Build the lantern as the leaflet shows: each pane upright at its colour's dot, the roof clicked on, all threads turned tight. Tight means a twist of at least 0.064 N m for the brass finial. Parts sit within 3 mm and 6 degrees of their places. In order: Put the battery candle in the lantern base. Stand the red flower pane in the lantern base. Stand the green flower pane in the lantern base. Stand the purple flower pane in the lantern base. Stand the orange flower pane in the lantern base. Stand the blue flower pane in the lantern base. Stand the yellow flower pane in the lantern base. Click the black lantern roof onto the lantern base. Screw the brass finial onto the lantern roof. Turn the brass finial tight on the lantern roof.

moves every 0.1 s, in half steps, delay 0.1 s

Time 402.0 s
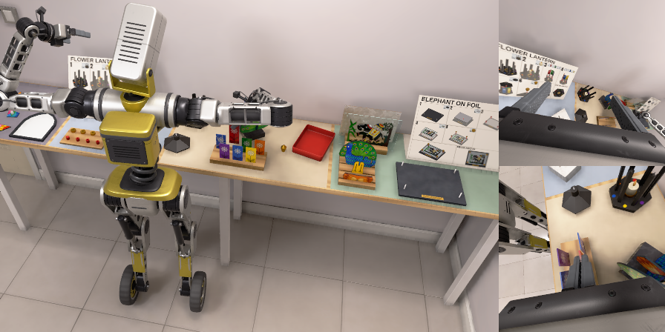C543 R494801641446583510518500598001e538731569 L341713663551551569585460466110e280745601

R482432520499502502500
R466454541500506500500
R449472563500512500500
R437478577500518500500
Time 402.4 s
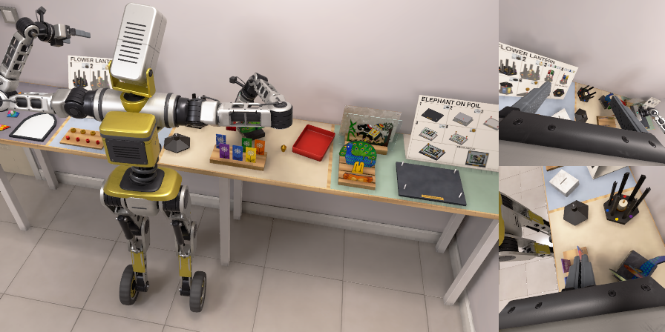C543 R489788647446583512522500598001e538732569 L341713663551551569585460466110e280745601

R433484584502526501500
R436488583502532501500
R443492576502536501500
R449494568500538500500
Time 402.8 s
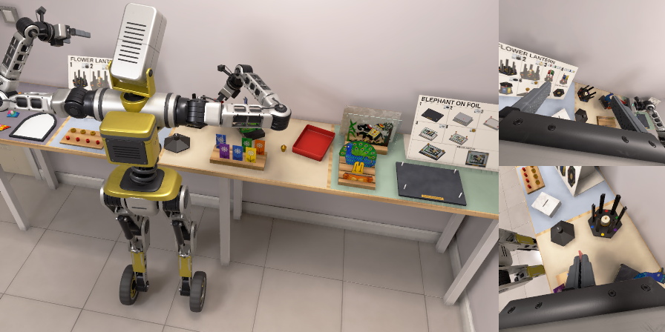C543 R475785664449583522540500592001e538747587 L341713663551551569585460466110e280745601

R456496560500538500500
R461496554500538500500
R464498549502538501500
R468500546502538501500
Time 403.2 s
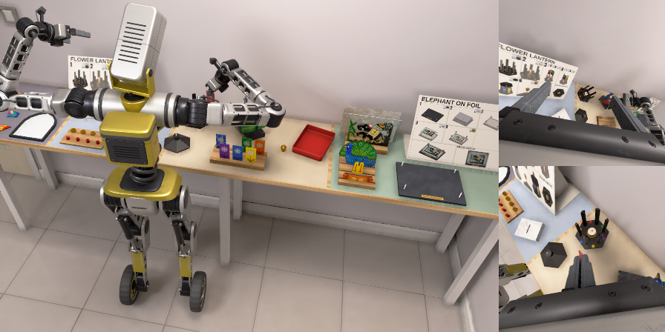C543 R466784677457583536564500577001e534755602 L341713663551551569585460466110e280745601

R471498545500538500500
R472498542500538500500
R473500540500538500500
R474500538500538500500
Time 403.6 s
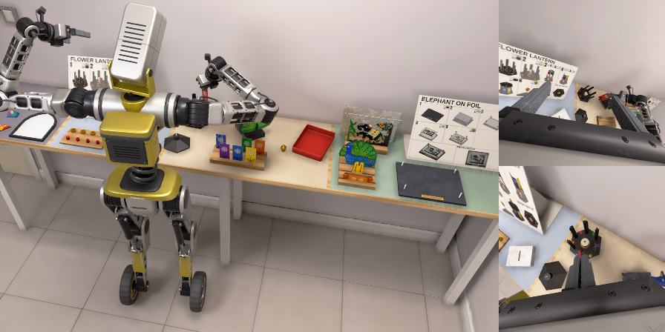C543 R459784686469583546583500556001e528760613 L341713663551551569585460466110e280745601

R476500535500538500500
R477500533500538500500
R478502531500538500500
R480500532500536500500e459500546
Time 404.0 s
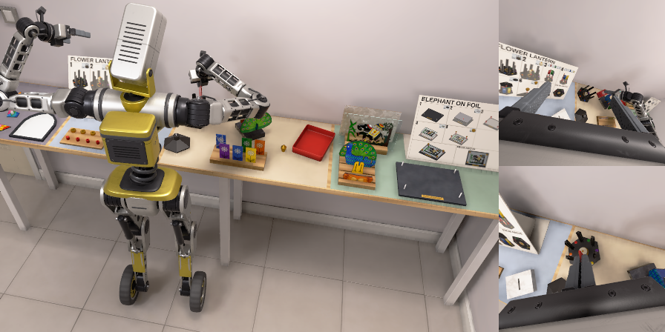C543 R454784694483583553595500530001e520762624 L341713663551551569585460466110e280745601

R481500531500536500500e457498545
R480500528502538501500e454500543
R480502528500538500500
R483500527500536500500
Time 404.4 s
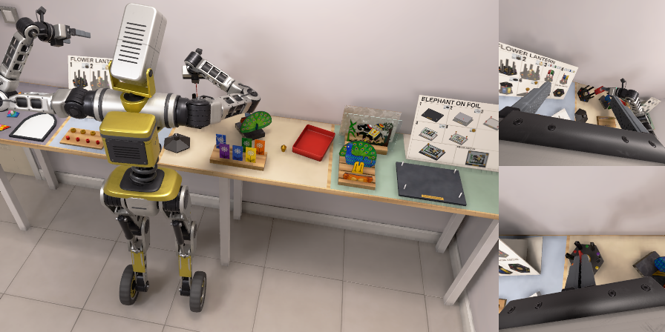C543 R450784701499583556600500502001e511763634 L341713663551551569585460466110e280745601

R484502525500536500500
R483502523500536500500e451486535
R483502523500538500500e456470535
R483502523501538498500e458456534
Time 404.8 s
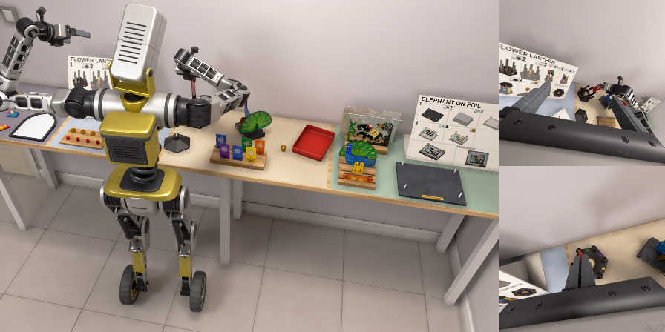C543 R446784706514583554597500475001e500761642 L341713663551551569585460466110e280745601

R483502523500536500500e459458530
R486502522500536500500e455456528
R487506520500536500500e453464524
R486506517502536501500e449468522
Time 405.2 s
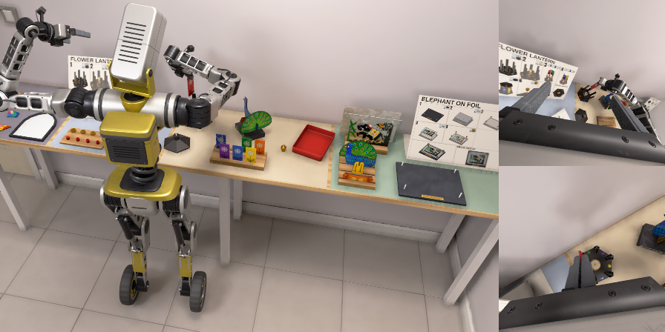C543 R443785711529583548586500449001e490752649 L341713663551551569585460466110e280745601

R488506514502532501500e457476515
R492506511500524500500e465486510
R494508506500514500500
R496508503500508500500
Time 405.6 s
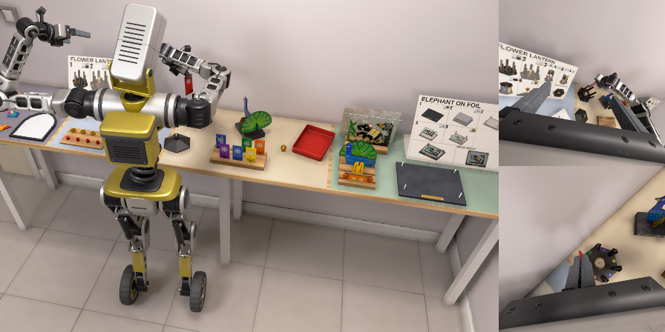C543 R441787714538583541573500432001e481747652 L341713663551551569585460466110e280745601

R500508500
hold
R500502500
hold
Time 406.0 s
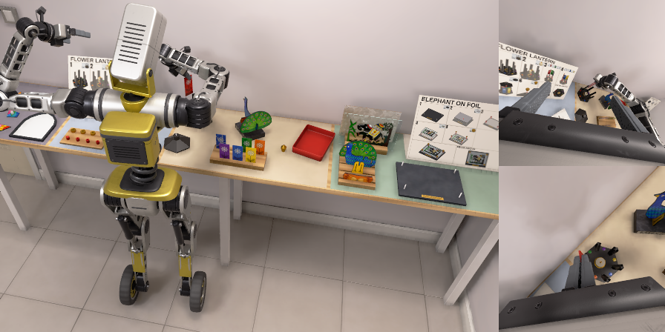C543 R441788714539583540571500430001e479748653 L341713663551551569585460466110e280745601

hold
R502508501
R502516501
R502520501
R500522500
R500534500500498500500
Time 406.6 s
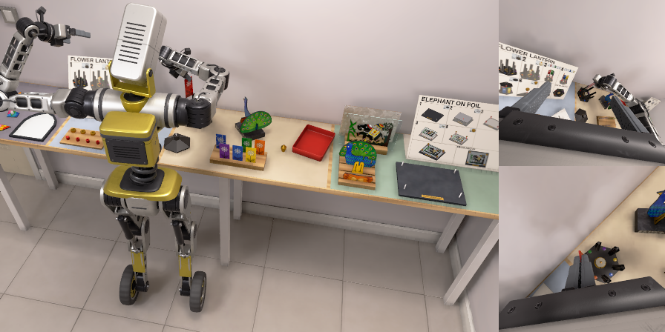C543 R441791714539583540572500430001e479749652 L341713663551551569585460466110e280745601

R500550500
R500566500
R500574500
R500574500
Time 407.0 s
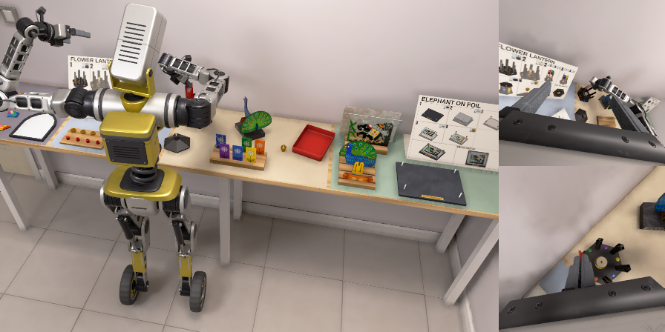C543 R441801714539583540572500431001e479754652 L341713663551551569585460466110e280745601

R500568500
R498550499
R498530499
R500514500
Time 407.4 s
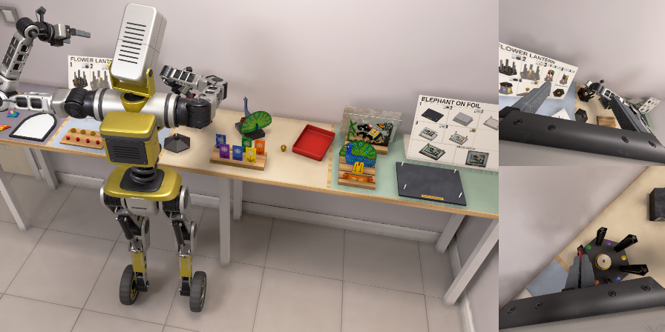C543 R441815714539583540572500431001e477761650 L341713663551551569585460466110e280745601

hold
hold
hold
R500502500500500500520
hold
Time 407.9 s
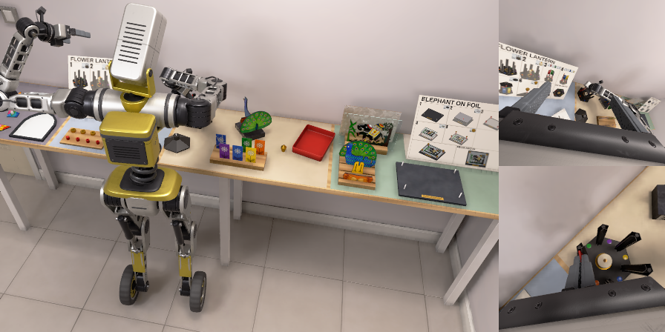C543 R441817714539583540572500431001e477762650 L341713663551551569585460466110e280745601

hold
hold
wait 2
R502478501
R503456499
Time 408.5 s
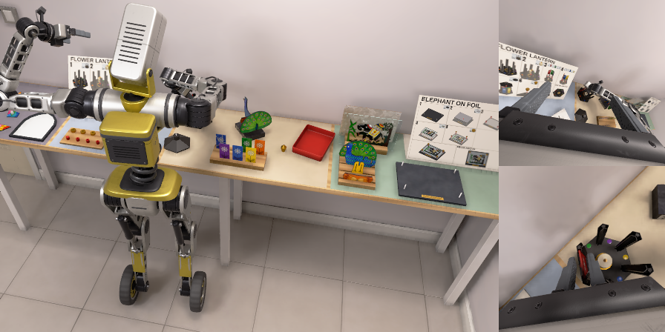C543 R441817714539583540572500431021e477762650 L341713663552551569585460466110e280745601

R509454491500490500500
R517464482499478502500
R532474472500470500500
R536482463500466500500
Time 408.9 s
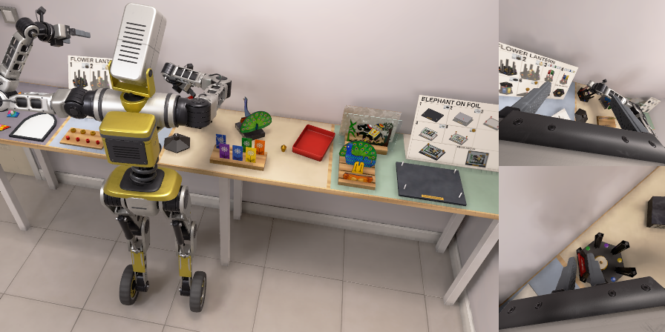C543 R443808712535583543577500437021e484758650 L341713663552551569585460466110e280745601

R539490458500464500500
R539492458498464499500
R542494457498462499500
R542494457500462500500
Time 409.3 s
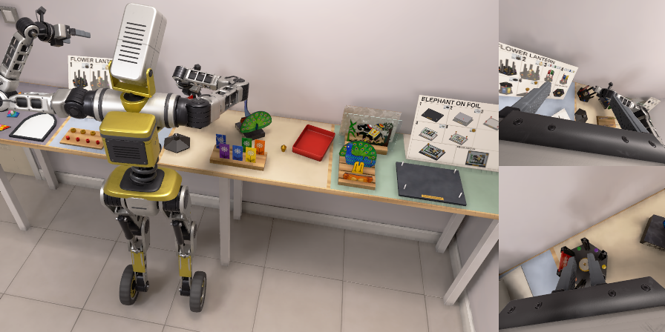C543 R451805704523583551591500459021e502756642 L341713663552551569585460466110e280745601

R540496456500464500500
R540498456498464499500
R540500456498464499500
R540500456499464502500
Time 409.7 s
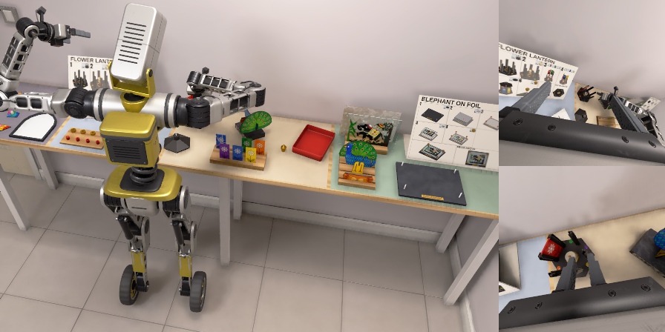C543 R460804694508583555599500486021e519753629 L341713663552551569585460466110e280745601

R541498454499462502500
R541498454500462500500
R541500454500464500500
R539500453500464500500
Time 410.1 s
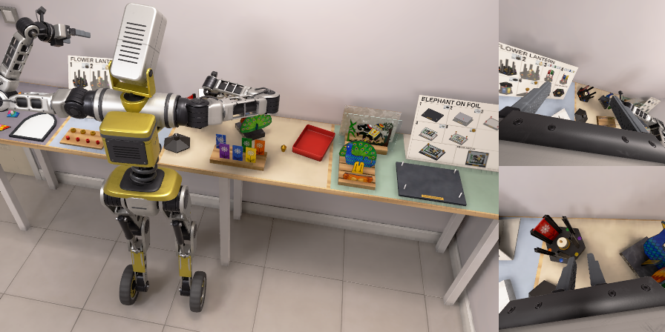C543 R469804684492583555599500515021e531750612 L341713663552551569585460466110e280745601

R541500454500462500500
R541500454500462500500
R541502454500462500500
R540502451500462500500
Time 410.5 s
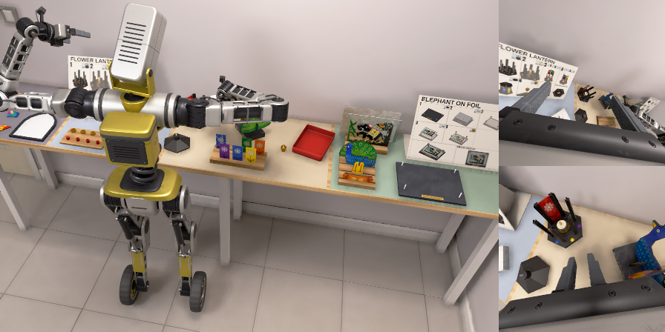C543 R478804674477583551591500541021e538745593 L341713663552551569585460466110e280745601

R542502452498462499500
R542502452498462499500
R540504451500462500500
R541504450500462500500
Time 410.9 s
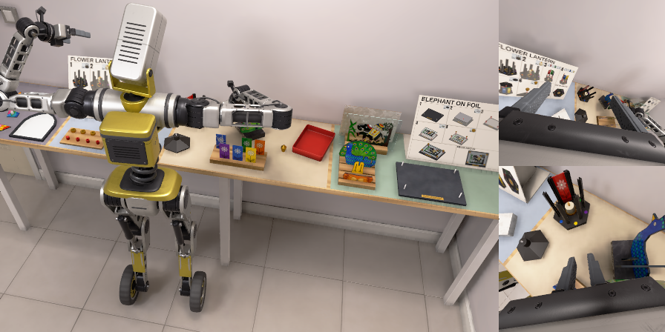C543 R487804664464583542576500565021e539741578 L341713663552551569585460466110e280745601

R541504450500462500500
R541504450500462500500
R541506450500462500500
R543506451500462500500
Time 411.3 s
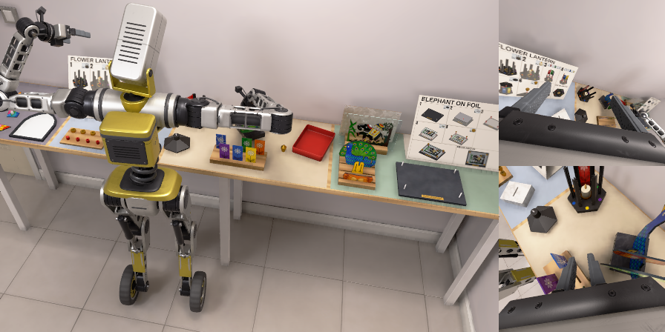C543 R496805653453583531556500583021e538739569 L341713663552551569585460466110e280745601

R543508451500462500500
R542510452500462500500e499504486
R536512458500466500500
R527512467500474500500
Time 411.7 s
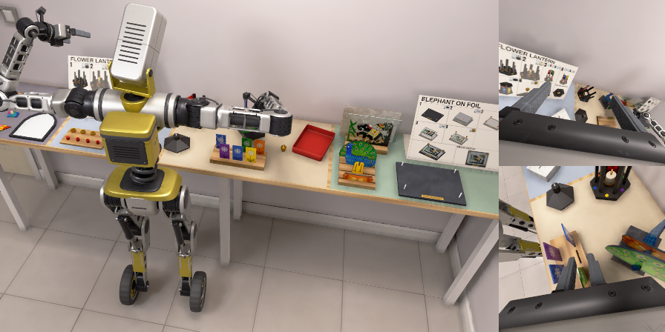C543 R505807642446583517531500595021e538738564 L341713663551551569585460466110e280745601

R515514481500486500500
R506516494499494497500
R500512500
R500508500500500500500
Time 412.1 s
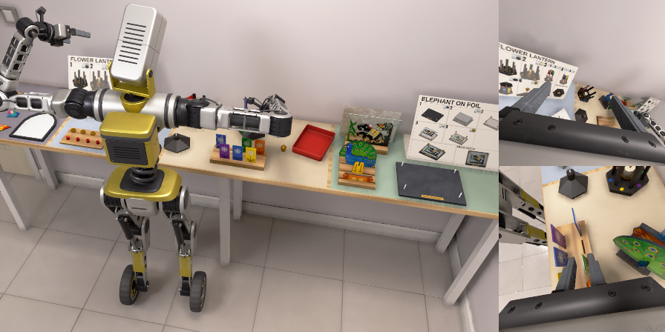C543 R509810638445583510518500598021e538738564 L341713663552551569585460466110e280745601

hold
hold
hold
R502516501
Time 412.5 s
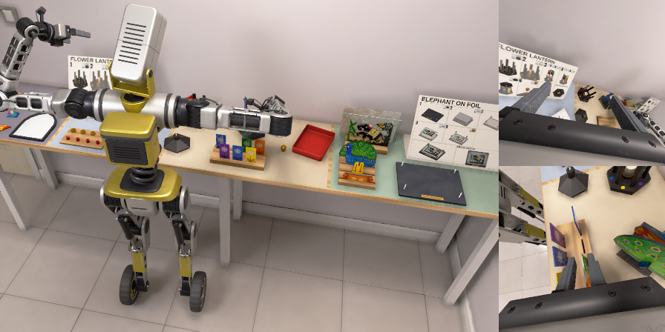C543 R509811638445583510518500598021e538738565 L341713663551551569585460466110e280745601

R502534501
R499542502
R499538502
R500522500
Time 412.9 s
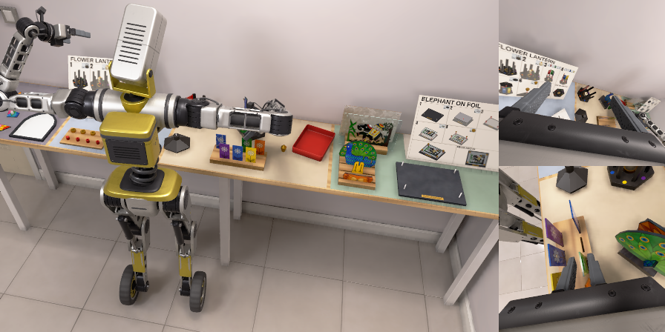C543 R509816638445583510518500598021e538739567 L341713663551551569585460466110e280745601

hold
R500500500
R500500500498500499478
hold
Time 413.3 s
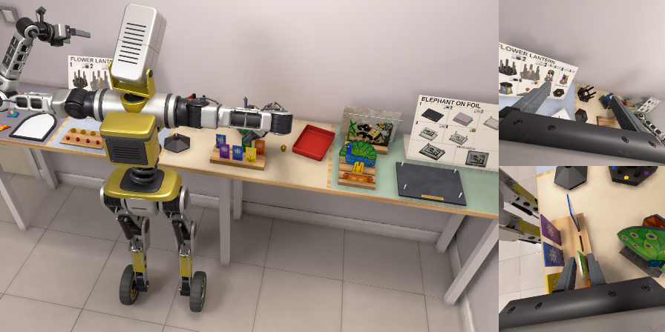C543 R509819638445583510518500598021e538740569 L341713663552551569585460466110e280745601

R500500500
hold
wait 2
R500476500
R500446500
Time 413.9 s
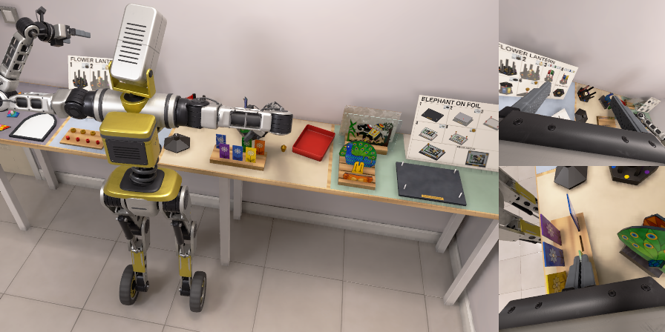C543 R509819638445583510518500598001e538740569 L341713663552551569585460466110e280745601

R497418505
R492402511500502500500
R479400525
R468406542
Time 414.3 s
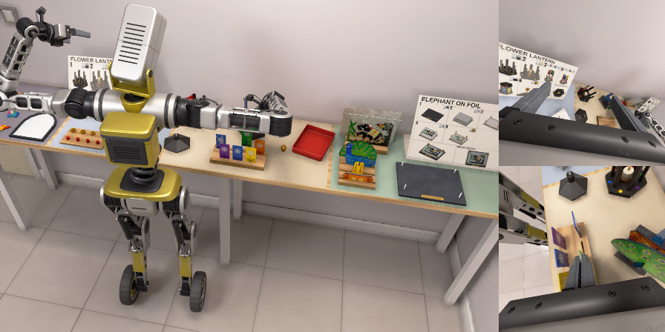C543 R508803639446583510519500598001e537738564 L341713663551551569585460466110e280745601

R456420560
R447434571502502501500
R441450579
R437462582500502500500e504506593
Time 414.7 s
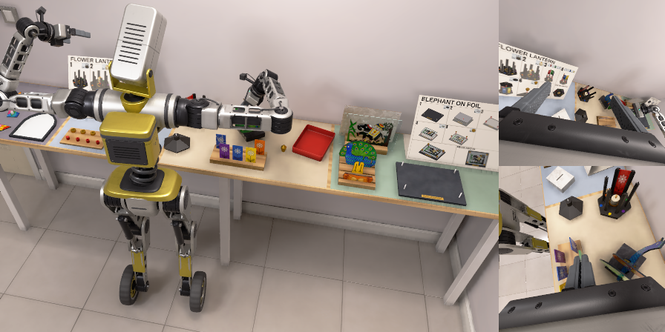C543 R499786651446583511520500598001e539739573 L341713663551551569585460466110e280745601

R434472587500502500500e494498599 Le498500499
R433480589502504501500
R433488589
R433496589
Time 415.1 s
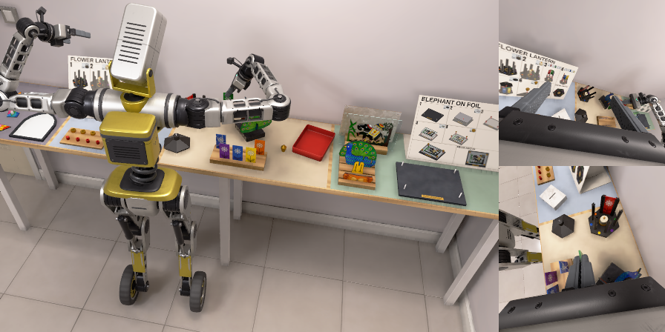C543 R485779669446583512521500598001e538740595 L341713663551551569585460466110e280745601

R433502589
R433506589502502501500
R433510589502504501500
R435514590
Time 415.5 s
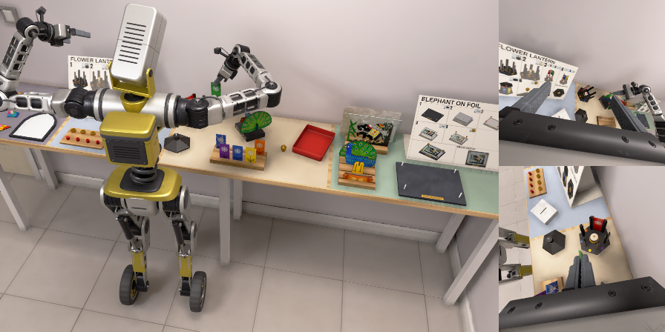C543 R471779689446583512522500598001e530740616 L341713663551551569585460466110e280745601

R436520588500502500500
R437524586
R443526576
R455526562503502499500
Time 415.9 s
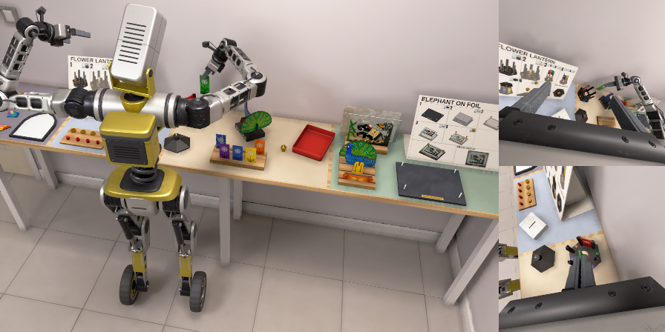C543 R456782708446583512523501597001e515742635 L341713663551551569585460466110e280745601

R474524538
R490520518
R500514504
hold
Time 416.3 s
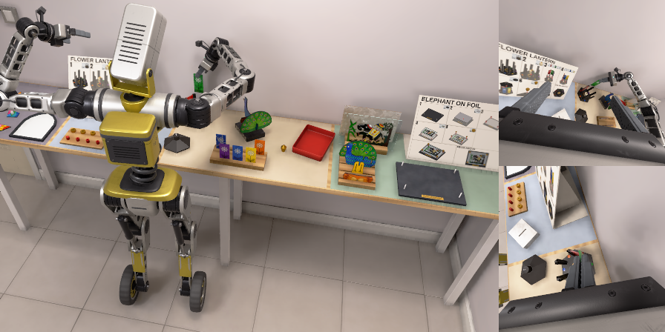C543 R449787717446583514524500597001e506744642 L341713663551551569585460466110e280745601

hold
R500502500
hold
R500500500
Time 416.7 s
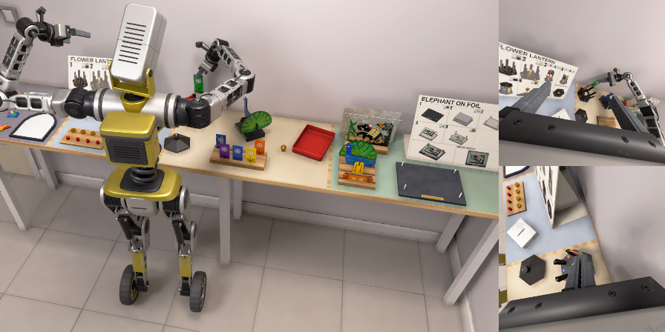C543 R449788717446583514524500597001e506744642 L341713663552551569585460466110e280745601

R500500500
R500506500500502500500
R500514500498502499500
R501520498
R500524500
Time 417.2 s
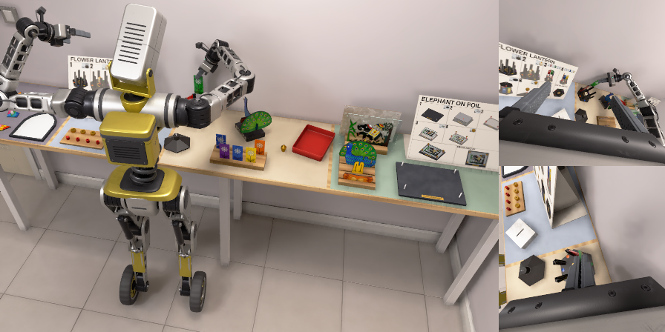C543 R449789717446583514525500597001e506745642 L341713663552551569585460466110e280745601

R500536500e498512499
R500552500e498516499
R500566500
R500574500
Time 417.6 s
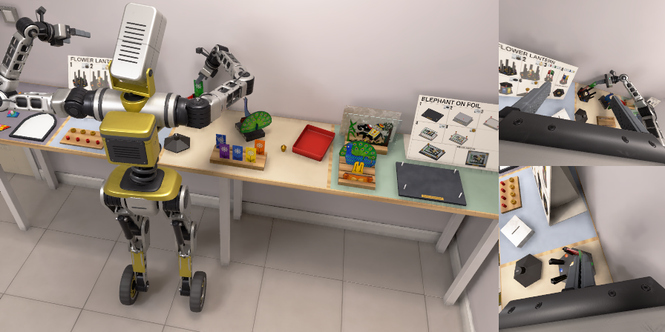C543 R449797717446583514525500597001e505748642 L341713663551551569585460466110e280745601

R500572500
R500566500
R500548500
R500530500
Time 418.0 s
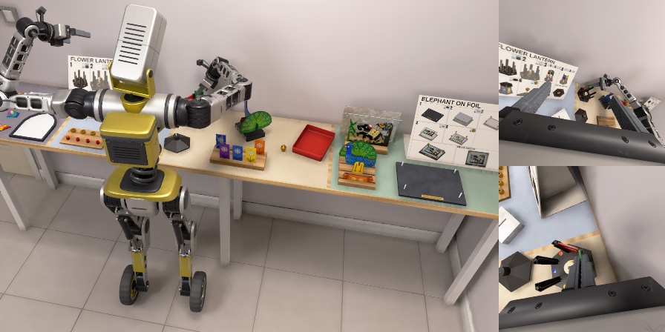C543 R449813717446583514525500597001e503755642 L341713663551551569585460466110e280745601

R500514500
hold
hold
R500502500500500500520
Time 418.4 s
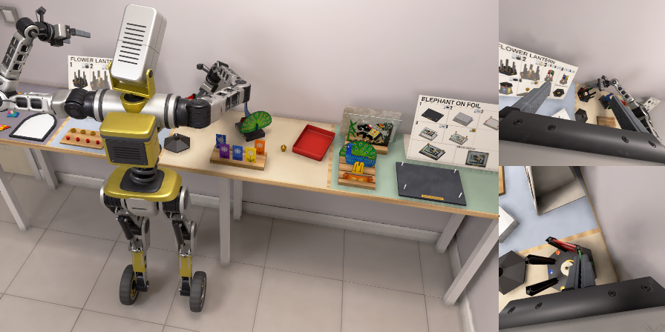C543 R449817717446583514525500597001e502757642 L341713663551551569585460466110e280745601

hold
hold
R500498500
hold
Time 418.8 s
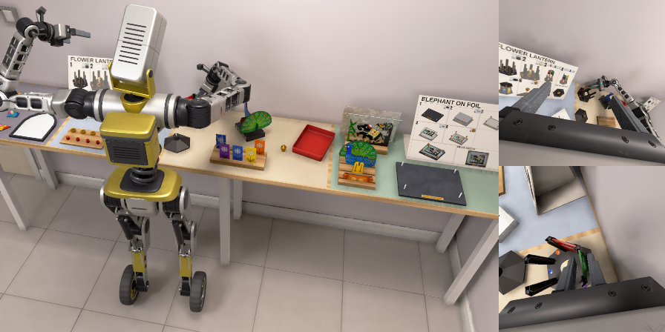C543 R449817717446583514525500597021e502757642 L341713663552551569585460466110e280745601

hold
hold
R500478500
R502456496
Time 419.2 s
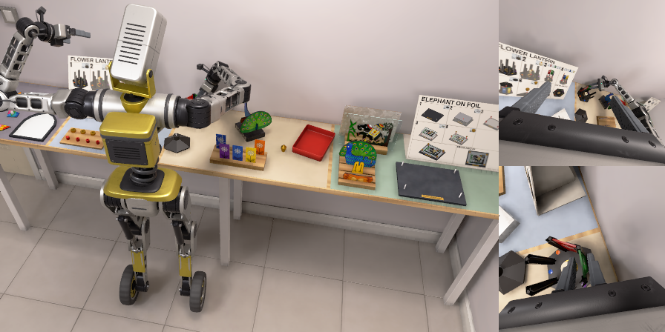C543 R449817716446583514525500597021e502757642 L341713663552551569585460466110e280745601

R508450482
R516460459
R527472430500498500500
R536478410
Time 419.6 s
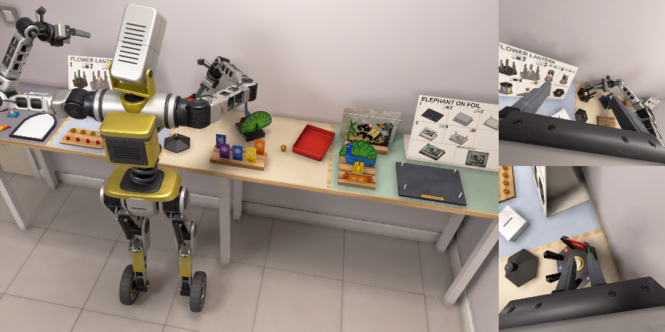C543 R452807710446583514525500597021e509753639 L341713663552551569585460466110e280745601

R539486400499496502500
R538492398
R538496398
R540498399498498499500e553482412
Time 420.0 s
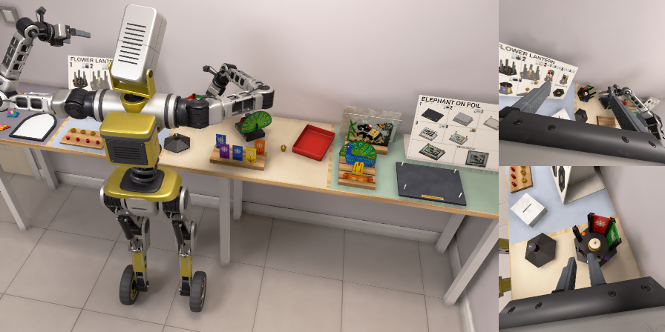C543 R460804689446583513523500597021e525750623 L341713663552551569585460466110e280745601

R541500397498496499500
R539502396
R539504396499496502500
R540504399
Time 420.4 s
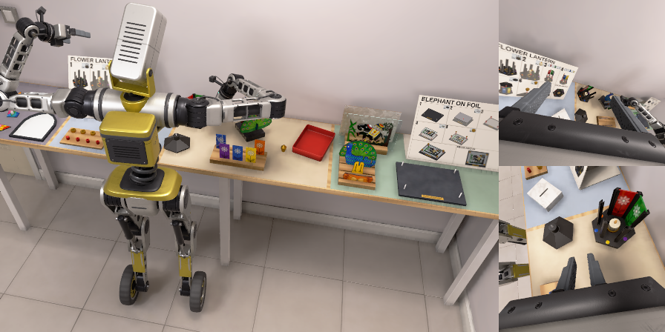C543 R469804667446583513522500598021e535746602 L341713663552551569585460466110e280745601

R540506399
R541506397498496499500
R541510397
R539512400
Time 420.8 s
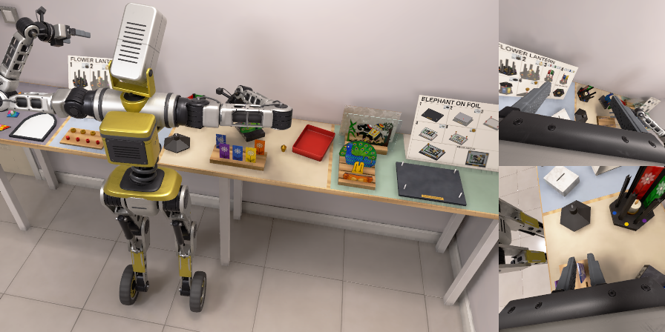C543 R477805645446583512520499598021e539742579 L341713663552551569585460466110e280745601

R532514413500498500500e485474407
R526518432
R516518463
R506518485497498501500
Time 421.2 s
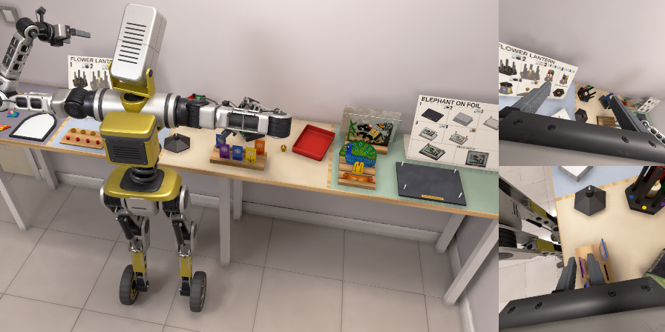C543 R484808628446583511519499598021e536736560 L341713663552551569585460466110e280745601

R501514498
R500508500
hold
hold
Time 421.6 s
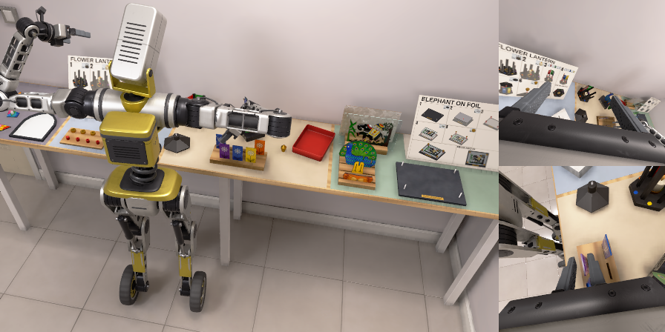C543 R484811627445583510518500598021e536735559 L341713663551551569585460466110e280745601

hold
R502516501
R502534501
R502542501
R502538501
